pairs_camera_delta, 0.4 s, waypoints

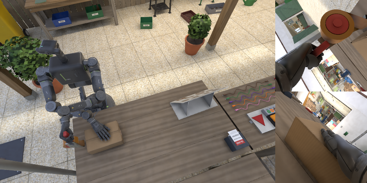R -284 361 1251, 36 73 58, 60 29 -74, 30, tips 56 103 74, 27 143 97, 5 154 102, -18 145 97, -40 125 83. L -440 344 992, 77 63 -9, 63 -76 17, 0, tips 22 -67 104, 22 -70 127, 5 -29 84, -9 -26 75, -19 -28 81. Base. Camera 1281, -5 -54 -84

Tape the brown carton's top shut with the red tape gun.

R: position x=-2 y=+5 z=+9 rotation rx=+1.1 ry=-1.4 rz=+1.1 grip=-15 thumb thumb_x=+0 thumb_y=-1 thumb_z=+2 index index_x=-2 index_y=-6 index_z=+6 middle middle_x=-1 middle_y=-8 middle_z=+7 ring ring_x=+0 ring_y=-2 ring_z=+2 little little_x=+0 little_y=+0 little_z=+0 | L: position x=+2 y=+5 z=+8 rotation rx=+0.4 ry=+0.0 rz=+0.0 thumb thumb_x=+0 thumb_y=-16 thumb_z=-16 index index_x=-1 index_y=+14 index_z=-2 middle middle_x=+1 middle_y=+4 middle_z=-8 ring ring_x=+0 ring_y=+1 ring_z=-2 little little_x=+3 little_y=+1 little_z=-1 | base forward=+0 left=+0 turn_left=+0.0
